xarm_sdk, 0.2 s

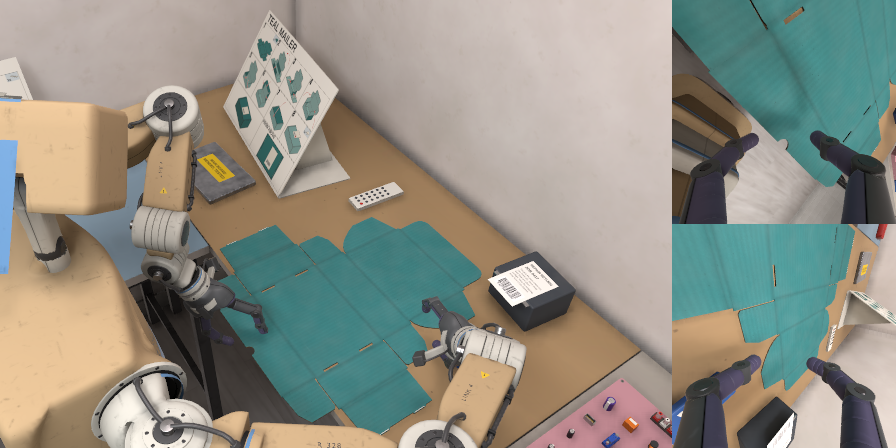R 549 -218 89, 29 70 -65, 13 65 75, 52, tips 0 -34 146, 0 34 147. L 295 17 27, 39 -31 -87, 68 -54 50, 59, tips 0 38 146, 0 -37 147. Base. Camera -59 -659 1019, 47 56 -68, 78 -62 3
right.set_servo_cartesian([549.2, -217.6, 89.4, 131.0, 5.8, 162.2])
right.set_gripper_position(350)
right.move_thumb(0.0, -34.5, 145.8)
right.move_index(0.0, 34.1, 146.7)
left.set_servo_cartesian([294.6, 17.1, 26.9, 150.3, -0.2, 51.3])
left.set_gripper_position(398)
left.move_thumb(0.0, 38.4, 145.9)
left.move_index(0.0, -37.3, 147.0)
base.move(0.0, 0.0, 0.0)

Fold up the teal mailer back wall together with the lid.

right.set_servo_cartesian([554.5, -224.9, 89.4, 125.1, 2.0, 160.8])
right.set_gripper_position(354)
right.move_thumb(0.0, -34.7, 145.8)
right.move_index(0.0, 34.7, 146.4)
left.set_servo_cartesian([300.8, 13.5, 14.8, 150.2, -0.1, 51.2])
left.set_gripper_position(402)
left.move_thumb(0.0, 38.6, 145.9)
left.move_index(0.0, -37.6, 147.0)
